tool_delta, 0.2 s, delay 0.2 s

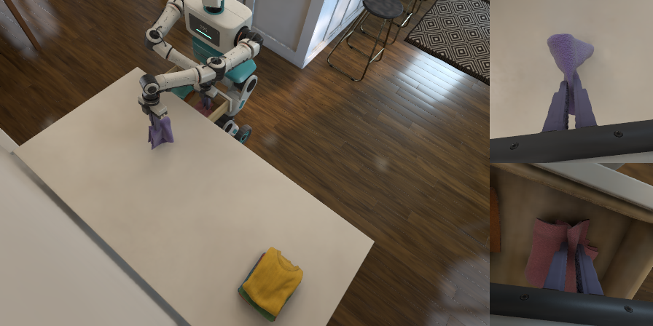R -108 1419 1138, -1 100 0, 88 0 -47, 14. L -316 1171 806, -6 99 -8, 78 0 -62, 9. Base. Camera 2128, 8 88 47, 100 -9 0

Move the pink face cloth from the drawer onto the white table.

R498496473499501499494 L500500500500500500496
